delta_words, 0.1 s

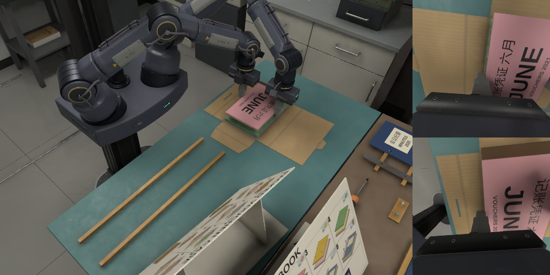R 140 849 1008, -2 100 0, 79 1 -62, 0. L 267 848 906, 1 100 0, -79 0 62, 0. Base. Camera 902, 0 74 67, 100 0 0

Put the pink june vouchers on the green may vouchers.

R right 4 up 1 near 1 cw 1 tipright 1 L left 1 away 2 tipleft 1 B500500500
